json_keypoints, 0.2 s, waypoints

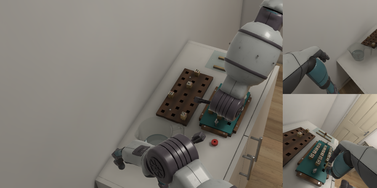R 544 103 76, 1 -6 -100, 16 -98 6, 3, tips 21 41 153, 24 75 154, 9 55 79. L 537 570 307, 0 1 -100, -100 0 0, 119, tips 22 14 152, 30 -130 154, 6 -130 154. Camera 138 923 1242, 48 -45 -75, -76 -64 -9
{"right": {"points": [542.4, 110.5, 196.1, 542.1, 114.3, 75.6, 545.9, 91.5, 77.1], "thumb": [21.4, 41.5, 152.6], "index": [23.8, 75.2, 154.0], "middle": [8.9, 54.8, 79.2]}, "left": {"points": [537.3, 569.2, 427.4, 467.8, 570.3, 307.4, 606.8, 570.1, 307.4], "thumb": [21.5, 13.7, 151.9], "index": [29.9, -129.7, 153.6], "middle": [5.8, -130.2, 154.5]}}

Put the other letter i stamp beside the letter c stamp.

{"right": {"points": [542.8, 110.5, 194.1, 542.4, 112.8, 73.7, 545.9, 93.1, 74.9], "thumb": [22.3, 49.5, 150.4], "index": [24.5, 68.4, 152.1], "middle": [8.9, 54.9, 79.0]}, "left": {"points": [537.1, 570.1, 427.6, 467.6, 570.1, 307.6, 606.6, 570.1, 307.6]}}
